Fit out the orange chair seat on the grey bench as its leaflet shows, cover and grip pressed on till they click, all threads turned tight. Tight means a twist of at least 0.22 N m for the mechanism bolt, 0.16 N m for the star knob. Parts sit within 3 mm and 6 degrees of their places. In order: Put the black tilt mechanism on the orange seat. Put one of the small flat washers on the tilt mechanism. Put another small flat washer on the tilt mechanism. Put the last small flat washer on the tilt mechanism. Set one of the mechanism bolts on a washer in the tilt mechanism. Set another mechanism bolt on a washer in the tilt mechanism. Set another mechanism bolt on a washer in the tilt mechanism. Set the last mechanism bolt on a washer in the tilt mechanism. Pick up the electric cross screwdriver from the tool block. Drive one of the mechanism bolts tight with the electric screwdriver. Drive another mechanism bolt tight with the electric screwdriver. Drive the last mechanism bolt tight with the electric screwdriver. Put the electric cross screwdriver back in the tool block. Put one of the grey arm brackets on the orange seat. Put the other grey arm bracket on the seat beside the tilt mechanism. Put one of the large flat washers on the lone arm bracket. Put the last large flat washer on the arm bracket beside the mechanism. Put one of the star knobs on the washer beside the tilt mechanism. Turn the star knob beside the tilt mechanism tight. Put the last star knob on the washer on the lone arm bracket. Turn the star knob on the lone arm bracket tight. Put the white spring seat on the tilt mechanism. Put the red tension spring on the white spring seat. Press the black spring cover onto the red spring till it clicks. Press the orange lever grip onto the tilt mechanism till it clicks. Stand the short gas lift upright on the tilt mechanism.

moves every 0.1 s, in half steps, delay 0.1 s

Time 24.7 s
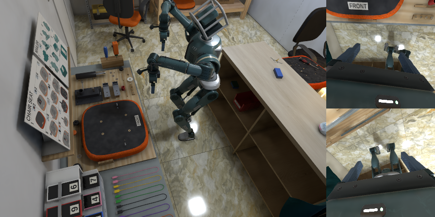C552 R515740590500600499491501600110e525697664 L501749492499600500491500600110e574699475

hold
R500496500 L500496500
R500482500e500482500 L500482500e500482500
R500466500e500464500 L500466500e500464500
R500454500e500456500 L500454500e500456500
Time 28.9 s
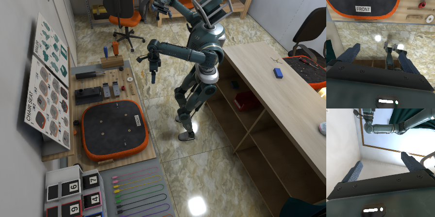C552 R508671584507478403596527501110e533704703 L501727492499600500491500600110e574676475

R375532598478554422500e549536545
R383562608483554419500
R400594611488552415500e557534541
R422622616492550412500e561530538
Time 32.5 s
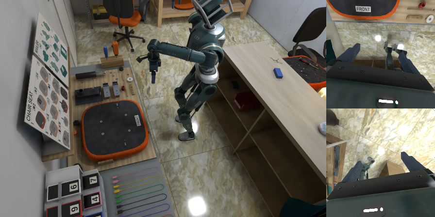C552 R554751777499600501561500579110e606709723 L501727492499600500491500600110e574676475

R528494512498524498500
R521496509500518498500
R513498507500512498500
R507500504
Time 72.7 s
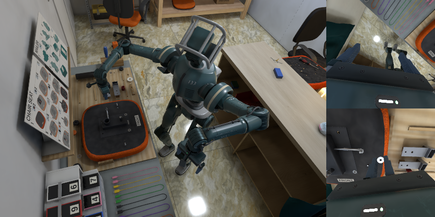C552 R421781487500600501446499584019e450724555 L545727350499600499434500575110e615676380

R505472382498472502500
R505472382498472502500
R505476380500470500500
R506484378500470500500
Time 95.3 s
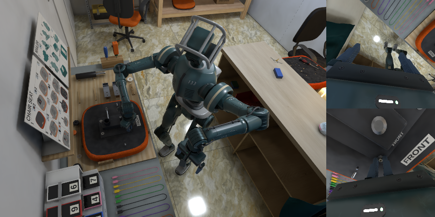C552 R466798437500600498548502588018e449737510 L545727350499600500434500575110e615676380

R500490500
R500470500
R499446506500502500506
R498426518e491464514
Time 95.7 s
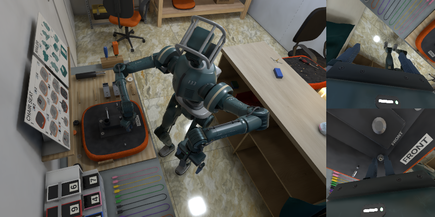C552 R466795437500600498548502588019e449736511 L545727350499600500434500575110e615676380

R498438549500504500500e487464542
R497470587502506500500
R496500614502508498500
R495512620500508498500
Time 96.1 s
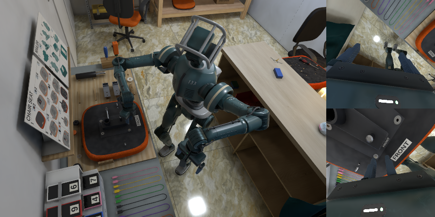C552 R465784447499600498551502586025e446730521 L545727350499600500434500575110e615676380

R495518620502508498500
R496520622502508500500
R497522620502508500500
R495522618502508498500
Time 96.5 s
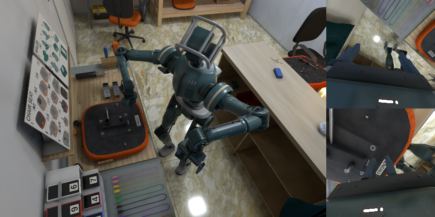C552 R464787474499600498556502583025e448730548 L545727350499600500434500575110e615676380

R495522620502510498500
R497520620502510498500
R496520622502508498500
R495520618502508500500
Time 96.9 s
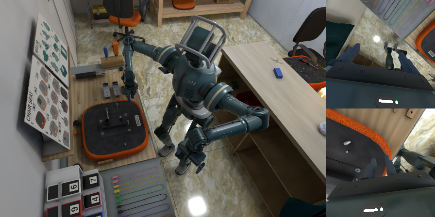C552 R463791500500600499562501579025e460725574 L545727350499600500434500575110e615676380

R495524620502508500500
R495528618502508500500e597456570
R495534609502508500500e587466552
R496544595500508498500
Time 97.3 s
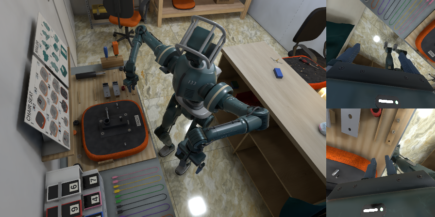C552 R462796526500600501566500575025e481714593 L545727350499600500434500575110e615676380

R497548573502506498500
R497546540
R499534516
hold
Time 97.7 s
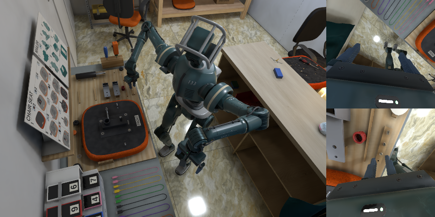C552 R461806542500600501569499572025e489710597 L545727350499600500434500575110e615676380

hold
hold
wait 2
R498500498
hold
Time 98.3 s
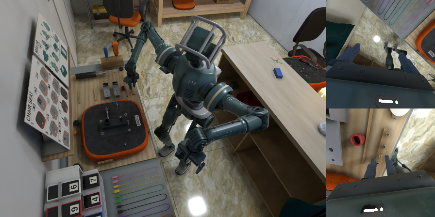C552 R461808543500600502569499572025e488710597 L545727350499600500434500575110e615676380

hold
hold
R500516500
R500530500
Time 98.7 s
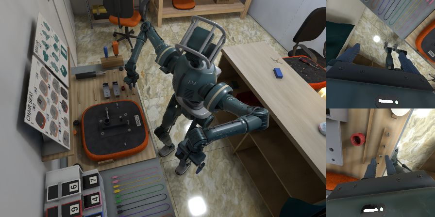C552 R461808542500600502569499572025e488710597 L545727350499600500434500575110e615676380

R500530500
R500522500
R502512500
R502504500
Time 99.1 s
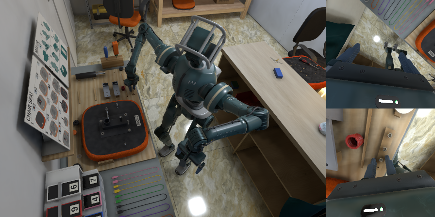C552 R461814542500600502569499573025e484712595 L545727350499600500434500575110e615676380

R500500500
R500500500498500500474
hold
hold
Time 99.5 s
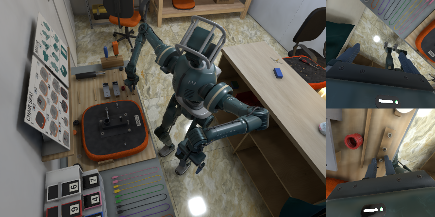C552 R461814542500600501569499573018e484712595 L545727350499600500434500575110e615676380

hold
hold
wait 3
R500490500
R500476500
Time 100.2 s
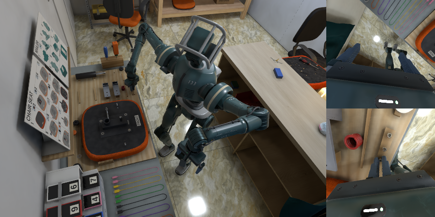C552 R461814542500600501569499572009e485712595 L545727350499600500434500575110e615676380

R500464500
R499454496
R497442475502498500500
R497436448502494500500
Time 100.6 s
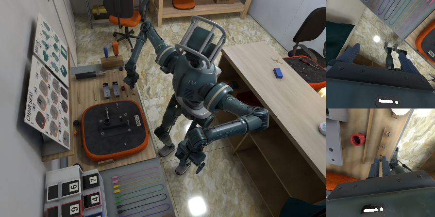C552 R461807542500600501569499572009e489710597 L545727350499600500434500575110e615676380

R493446417500492500500
R492462394500490500500
R492472384500488500500
R493476382500488500500
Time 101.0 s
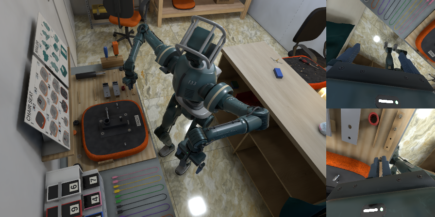C552 R460795525500600501565499576009e479715592 L545727350499600500434500575110e615676380

R491476379498488500500
R491478379498488500500e416536398
R493480380500488500500e424526387
R493482382500488502500
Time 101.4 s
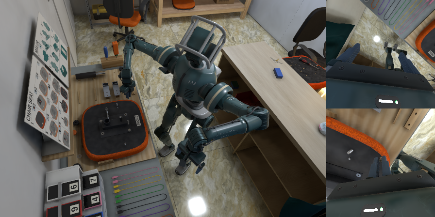C552 R458790499501600501558499582009e459725572 L545727350499600499434500575110e615676380

R494488386500488500500
R494494396498488500500
R496506425498492500500
R497516458498496502500
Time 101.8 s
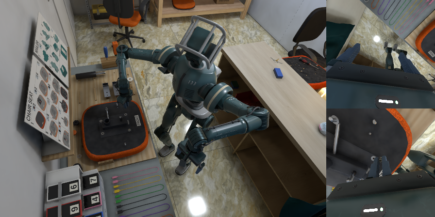C552 R457787474501600501550499586009e448730547 L545727350499600499434500575110e615676380

R498514483
R499506496500498500500
R500500500
hold
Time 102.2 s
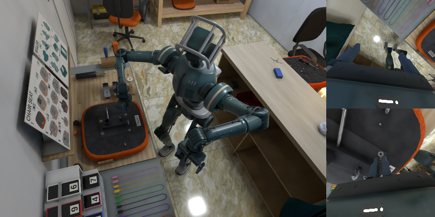C552 R456790468500600501548499588009e447731542 L545727350499600499434500575110e615676380

hold
hold
hold
R500500502
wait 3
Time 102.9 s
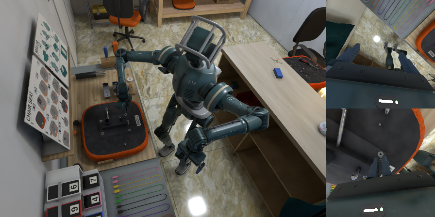C552 R456790468500600501548499588009e447731542 L545727350499600500434500575110e615676380

R500510500498500500500
R500520500
R500524500498500500500
R500522500496500499500
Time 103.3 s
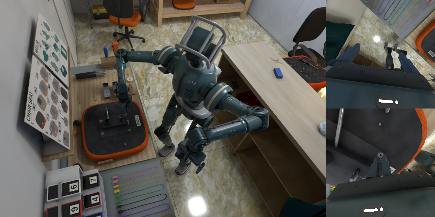C552 R456792469500600500548500588009e447732543 L545727350499600500434500575110e615676380

R500518500
R500516500
R500518498
R502518500
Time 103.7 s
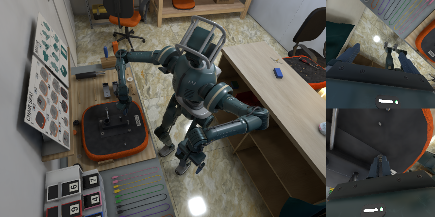C552 R456797469501600498548501588009e448734543 L545727350499600500434500575110e615676380

hold
R500502500
hold
hold
R500502500500500500510
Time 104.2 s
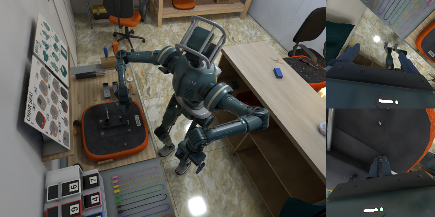C552 R456798468501600498548501588009e448735543 L545727350499600500434500575110e615676380

hold
hold
hold
R500490500
